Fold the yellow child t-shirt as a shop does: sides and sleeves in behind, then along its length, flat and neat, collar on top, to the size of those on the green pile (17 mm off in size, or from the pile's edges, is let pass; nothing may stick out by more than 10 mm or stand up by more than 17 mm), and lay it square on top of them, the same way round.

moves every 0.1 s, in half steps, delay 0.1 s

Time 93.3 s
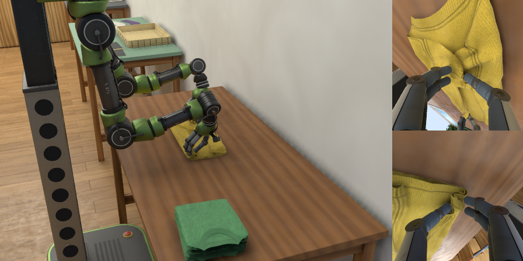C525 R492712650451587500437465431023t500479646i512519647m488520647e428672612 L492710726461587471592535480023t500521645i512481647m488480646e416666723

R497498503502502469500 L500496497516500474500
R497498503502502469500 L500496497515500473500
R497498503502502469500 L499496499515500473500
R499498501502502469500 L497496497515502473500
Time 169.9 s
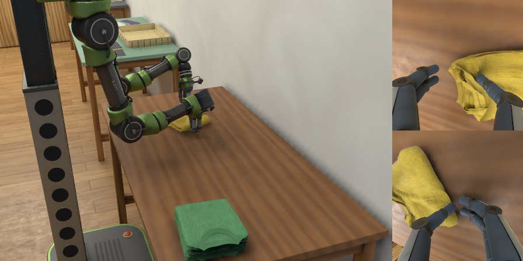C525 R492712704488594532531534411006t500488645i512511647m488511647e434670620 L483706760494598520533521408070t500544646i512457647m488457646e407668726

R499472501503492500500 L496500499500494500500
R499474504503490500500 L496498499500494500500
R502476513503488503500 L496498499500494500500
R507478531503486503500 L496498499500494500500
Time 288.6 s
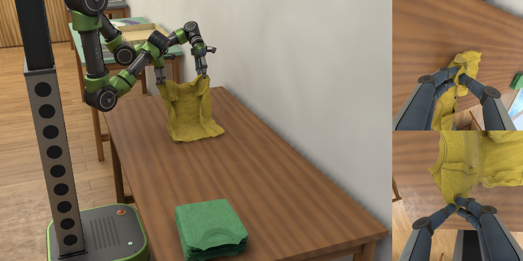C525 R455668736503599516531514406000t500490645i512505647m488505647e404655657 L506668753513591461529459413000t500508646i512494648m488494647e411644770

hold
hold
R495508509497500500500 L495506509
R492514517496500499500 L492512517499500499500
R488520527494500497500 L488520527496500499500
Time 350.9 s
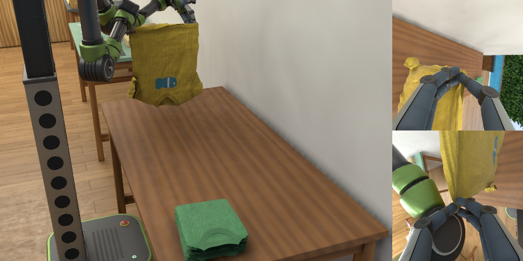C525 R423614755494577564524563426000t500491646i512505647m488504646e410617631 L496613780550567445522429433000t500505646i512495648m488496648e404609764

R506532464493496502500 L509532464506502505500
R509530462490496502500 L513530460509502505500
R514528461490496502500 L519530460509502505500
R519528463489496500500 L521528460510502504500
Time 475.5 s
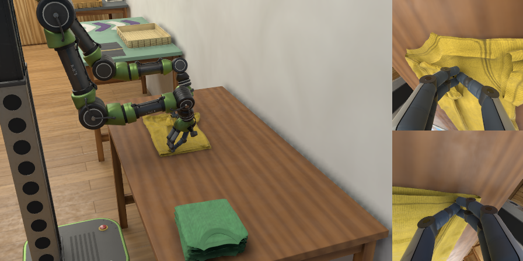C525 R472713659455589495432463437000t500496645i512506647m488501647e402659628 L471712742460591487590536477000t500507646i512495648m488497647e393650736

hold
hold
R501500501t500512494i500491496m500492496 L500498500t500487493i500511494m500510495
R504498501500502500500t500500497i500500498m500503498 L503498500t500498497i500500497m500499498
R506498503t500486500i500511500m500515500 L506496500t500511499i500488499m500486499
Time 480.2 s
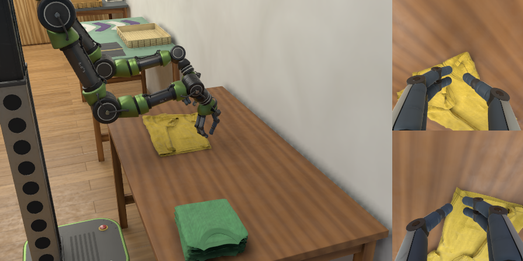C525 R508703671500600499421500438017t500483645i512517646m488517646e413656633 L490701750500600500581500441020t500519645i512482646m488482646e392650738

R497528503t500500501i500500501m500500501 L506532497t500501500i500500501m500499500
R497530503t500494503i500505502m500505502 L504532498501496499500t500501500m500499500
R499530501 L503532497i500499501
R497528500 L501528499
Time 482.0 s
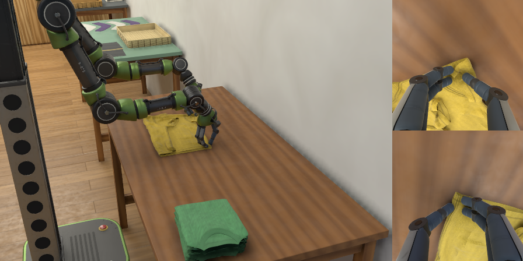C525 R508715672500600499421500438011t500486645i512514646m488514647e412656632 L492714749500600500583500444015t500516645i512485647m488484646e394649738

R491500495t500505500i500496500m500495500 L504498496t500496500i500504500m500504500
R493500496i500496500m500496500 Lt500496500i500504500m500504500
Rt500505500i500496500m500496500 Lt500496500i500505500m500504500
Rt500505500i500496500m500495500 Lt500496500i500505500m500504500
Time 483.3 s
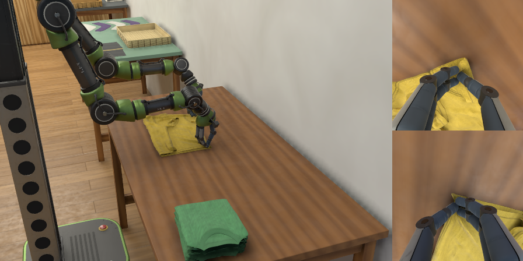C525 R507715671500600500421500438000t500494646i512504647m488504647e411656632 L494714748500600500583500444000t500506646i512495648m488499646e395648738

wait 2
L500494500t500484492
R499500499501500499500 L500490500500498500500
R499498499 L500484500
L500480500499498501500
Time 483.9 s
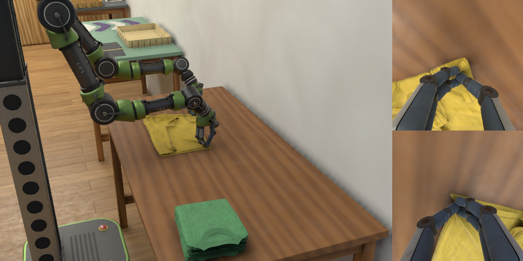C525 R507715671501600500421500438000t500495646i512504647m488504647e411656632 L494713748500600500583500444000t500505646i512495648m488499646e395648738

R499496499 L499478501
R497494500 L499476501
R497494500 L497474500500498500500
R497492500501500499500 L496472502
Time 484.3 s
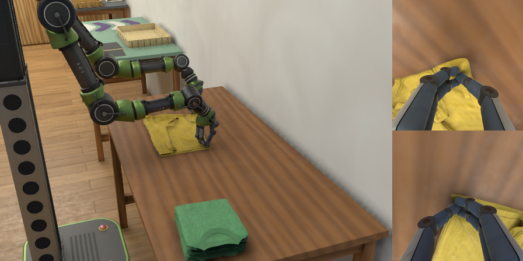C525 R507714671501600500421501438000t500498645i512503646m488503646e410657632 L494709749500600500583500445000t500505646i512495648m488499646e395648738

R496492499 L494470500500496500500
R494490497 L492468500500496500500
R494488497500500497500 L489466500501494499500
R493486496 L486464500500492497500
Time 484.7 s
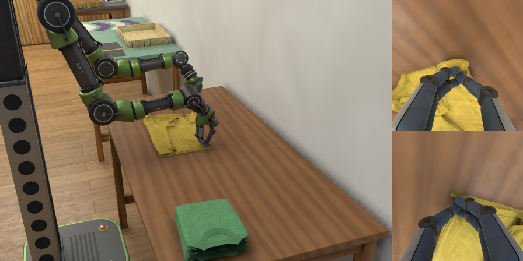C525 R506713671502600501421502438000t500498645i512503646m488503646e409657631 L493704749500600500585500447000t500505646i512495648m488499646e394649738

R490486496501500496500 L482464499500492497500
R490484496 L477462498501490496500
R487484496503500494500 L474462498501488496500
R487484496 L473462497503488494500
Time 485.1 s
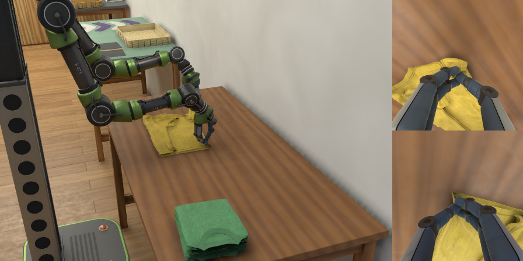C525 R505711670503600501421503438000t500498645i512503646m488503646e408657631 L490699749502600500587499451000t500505646i512495648m488499646e391651737

R484484493503500494500 L472464495501488496500
R484484493503500494500 L469466495503486494500
R484486493501500493500i500490495 L467468494501486493500
R483486495501500493500 L467468494501486493500
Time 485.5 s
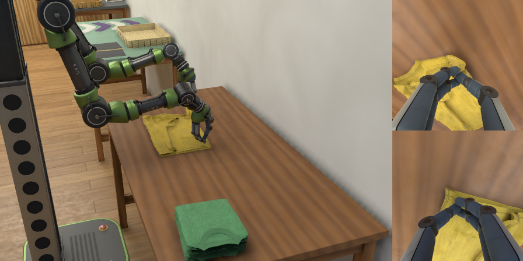C525 R503709669506600503422507438000t500498645i512503646m488503646e404658629 L486693748505600502590496457000t500505646i512495648m488499646e385653736

R483488495501500493500 L467472494501488493500
R483488495503500494500t500499500i500499500m500499500 L469474492501488493500
R483492495503500494500 L470476494501488493500
R486490495503500494500 L471478492500488494500
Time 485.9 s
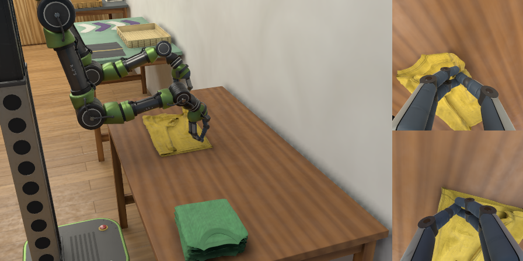C525 R501707669510599504422510438000t500497645i512504646m488504647e400659628 L481689747509600503593493464000t500505646i512495648m488499646e379656734

R486492495503500494500i500499499m500499499 L473480494500488494500
R487492496501500493500t500500499i500500499 L474482495501490496500
R487494496 L477484495501492496500
R487494496501500496500t500501500i500499500 L480486495501492496500
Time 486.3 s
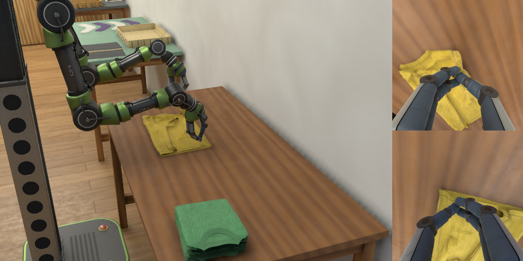C525 R499706668514599505422514439000t500495645i512504646m488504647e396660627 L477686746512599504595490470000t500505646i512495648m488499646e374657733

Rt500503499i500498499m500498499
hold
Rt500502499i500498499 L496498499
hold
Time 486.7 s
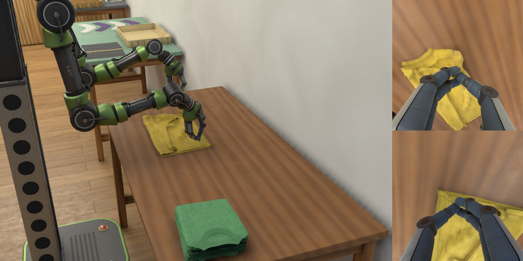C525 R498705668515599505422515439000t500496645i512504646m488504646e394660626 L475685746513599504595488473000t500505646i512495648m488499646e371658732

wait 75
R503498503499500501500
R510498507497500503500t500497500i500503500m500503500
R517498511497500506500t500488501i500511501m500512501
R520498514497500509500t500482501i500518501m500518501
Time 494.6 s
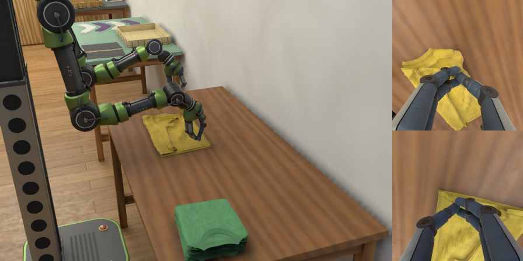C525 R498705668514599505422514439000t500495645i512504646m488504646e395660626 L475685746513599504595488473000t500505646i512495648m488499646e371658732

R522500515496500510500t500483500i500517500m500517500
R523500516496500510500i500511500
R523502516495500511500
R525502518496500513500m500502500
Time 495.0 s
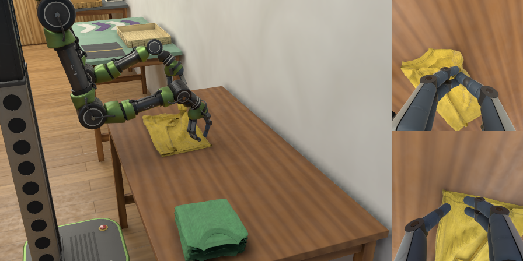C525 R502706670509600503422509438027t500477645i512521646m488521647e402659629 L475685746513599504595489473000t500505646i512495648m488499646e371658732

R523504516496500513500
R522508515498500511500
R516512512498500511500
R513514510496500510500
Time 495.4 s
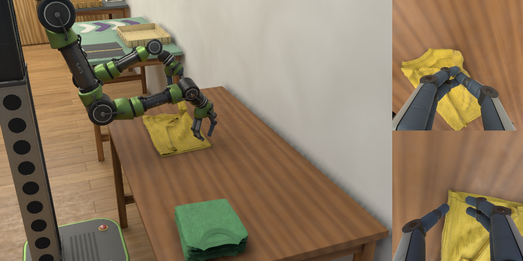C525 R506707673502600500421502438030t500476645i512523647m488523647e410657632 L475685746513599504595488473000t500505646i512495648m488499646e371658732

R510516507497500509500
R507518504497500509500
R506518503
R503518503499500504500
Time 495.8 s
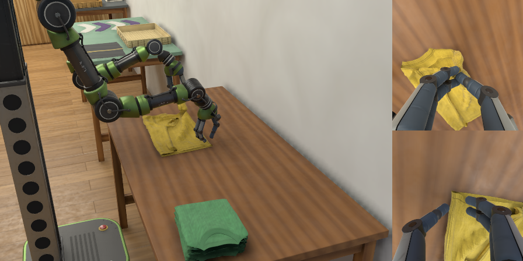C525 R508709674496600499421496438030t500476645i512523647m488523647e415655634 L475685746513599504595488473000t500505646i512495648m488499646e371658732

R501518501
R500516500
R499516499
R499514499
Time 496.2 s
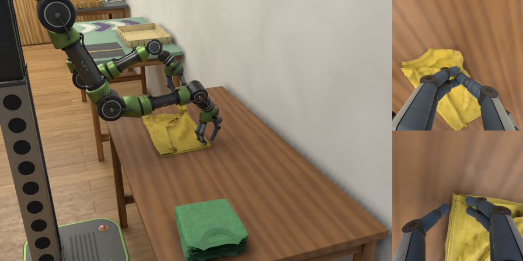C525 R508713675494600498421494438030t500476645i512523647m488523647e417654635 L475685746513599504595488473000t500505646i512495648m488499646e370658732

R497512500
R497510500
hold
R499504499
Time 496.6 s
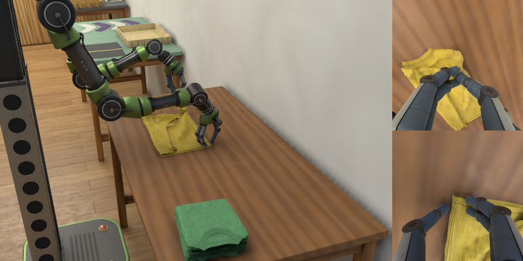C525 R508715675494600498421494438030t500476645i512523647m488523647e417654635 L475685746513599504595488473000t500505646i512495648m488499646e370658732

hold
Rt500500501
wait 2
R494502497t500505500i500495500m500495500
R491502495
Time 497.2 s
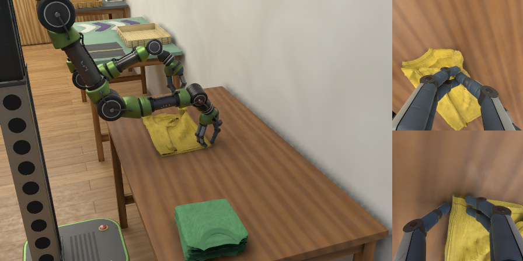C525 R509715675495600498421495438028t500477646i512522647m488522647e416654635 L475685746513599504595488473000t500505646i512495648m488499646e371658732

R488502492t500505500i500495500m500495500
R488502492t500505500i500495500m500495500
R488502492t500505500i500495500m500495500
R490502493t500505500i500495500m500495500
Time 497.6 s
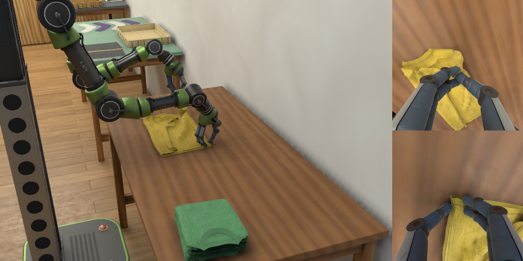C525 R507715674495600498421495438018t500482645i512517647m488517647e415655634 L475685746513599504595488473000t500505646i512495648m488499646e371658732

R490502493t500505500i500495500m500495500
R490502493t500505500i500495500m500495500
R490502493t500505500i500495500m500495500
R490500493t500505500i500495500m500495500
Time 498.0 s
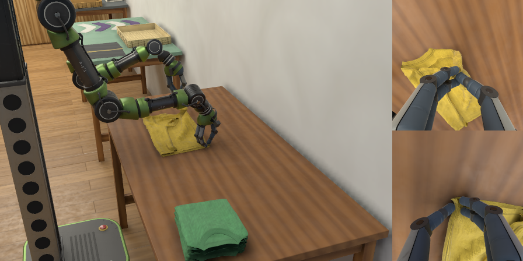C525 R506715673495600498421495438005t500488645i512510647m488511647e414655633 L475685746513599504595488473000t500505646i512495648m488499646e371658732

Rt500505500i500495500m500495500
Rt500505500i500495500m500495500
R497502497t500506500i500494500m500495500
Rt500502499i500494499m500494499
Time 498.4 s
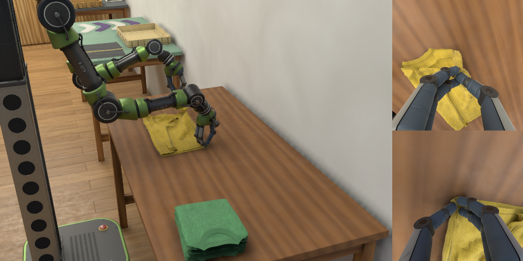C525 R506715672495600498421495438000t500490646i512507647m488508647e413655633 L475685746513599504595488473000t500505646i512495648m488499646e371658732

Ri500493499m500493499
Rt500507497i500494497m500495498
Rt500514495i500490496m500491496
Rt500520491i500487493m500487493
Rt500521490i500485493m500486493
Ri500485492
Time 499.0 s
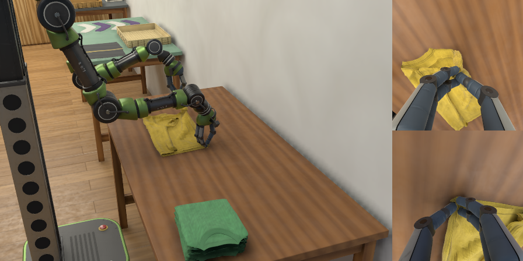C525 R506715672495600498421495438000t500490647i512506648m488506647e413655633 L475685746513599504595488473000t500505646i512495648m488499646e371658732

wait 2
R496500499
R496498499500500497500i500485493
R497496497501500496500
R497492497503500494500
R494488497503500494500
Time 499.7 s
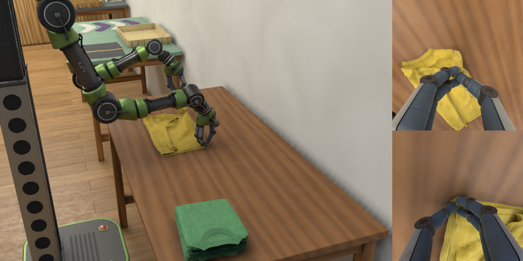C525 R505715672496600499421496438000t500491646i512506647m488506647e412656633 L475685746513599504595489473000t500505646i512495648m488499646e371658732

R493486496501500493500
R493484496501500493500
R490482496503500491500
R487480493503500491500
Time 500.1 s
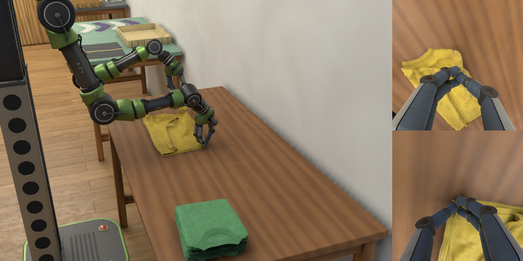C525 R505713672500600500421500438000t500493646i512506647m488505647e409657631 L475685746513599504595488473000t500505646i512495648m488499646e371658732

R483480492503500491500
R483478492504500490500
R481480491504500490500
R481482491502500489500
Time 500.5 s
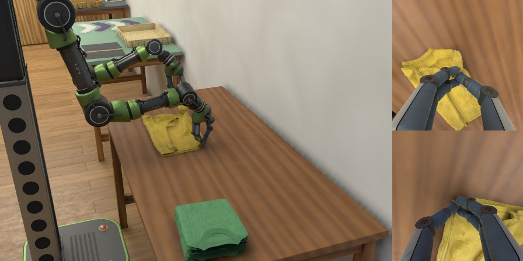C525 R503710671505600502421505438000t500493646i512506647m488505647e404658630 L475685746513599504595489473000t500505646i512495648m488499646e371658732

R481484491502500489500
R481486493504500490500
R481490493503500491500
R484490493503500491500
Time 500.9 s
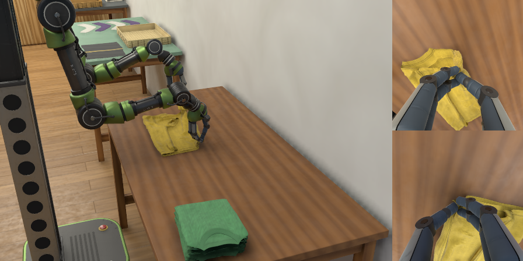C525 R500707669510599503422510438000t500493646i512506647m488505647e399659628 L475685746513599504595489473000t500505646i512495648m488499646e371658732

R486492495501500493500
R490494496
hold
R497498497501500499500
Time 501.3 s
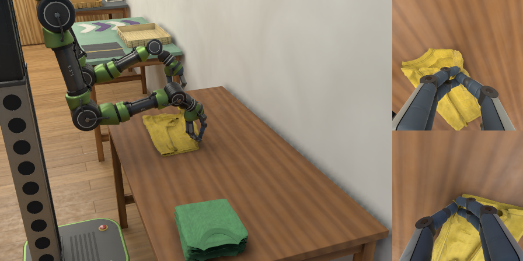C525 R498706669514599504422514439000t500493646i512506647m488505647e395660627 L475685746513599504595488473000t500505646i512495648m488499646e371658732

R499498499
hold
hold
hold
R496500499501500499500 L493502499500500497500
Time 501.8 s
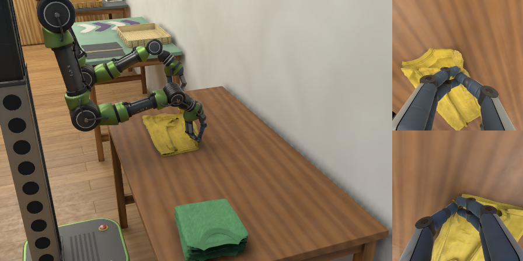C525 R498706668515599505422514439000t500493646i512506647m488505647e395660626 L475685746513599504595488473000t500505646i512495648m488499646e371658732

R494502497503500497500 L489506498
R491502497503500494500 L483510495501498496500
R490504496 L481512493501498496500
R487504496501500493500 L477514492501498496500
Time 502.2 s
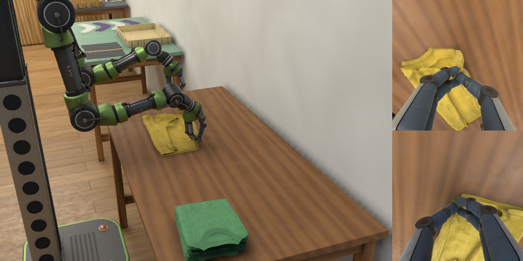C525 R498706668516599506423516439000t500493646i512506647m488505647e394660626 L474686745514599504595487473000t500505646i512495648m488499646e369659731

R489504495501500493500 L476516494501498496500
R487504496503500491500 L474516492501496493500
R489506495503500491500 L473518491501496493500
R486508495503500491500 L471520490501496493500
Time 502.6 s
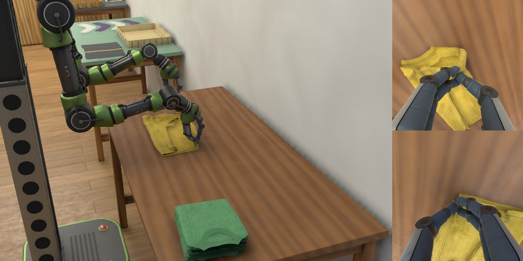C525 R496707668520598507423520439000t500493646i512506647m488505647e390660625 L471688744517598505595485474000t500505646i512495648m488499646e363660730

R487506496503500491500 L469522490501496493500
R486508495503500491500 L467524488501494493500
R487508496504500490500 L467524488501494490500
R487508496504500490500 L466524487501494490500
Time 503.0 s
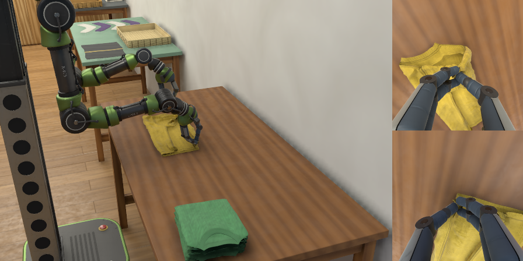C525 R494708667524597508424524439000t500493646i512506647m488505647e386661623 L466692743521598507595481476000t500505646i512495648m488499646e355660728

R486508495504500490500 L466526487501494490500
R487506496504500490500 L466526484501494490500
R489506495504500490500 L467526485501492490500
R490508496503500491500 L467528485
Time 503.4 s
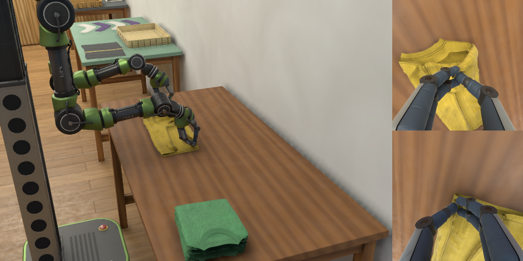C525 R493710666530595510426529440000t500493646i512506647m488505647e381661622 L461696741526596508595476479000t500505646i512495648m488499646e346660727

R490506496503500491500 L467528485501494493500
R490506496501500493500 L467528485501494493500
R491506497501500493500 L467526485500494492500
R493504499501500493500 L467524485500494492500
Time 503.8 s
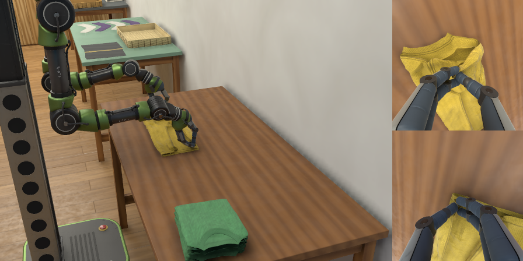C525 R491711666534593512427534440000t500493646i512506647m488505647e377660620 L456701738530595510595472483000t500505646i512495648m488499646e336659726

R493504499 L470524485500494494500
R493502499501500496500 L474522487500494494500
R494502497 L476522488500496494500
R496502499503500497500 L477520489500496494500
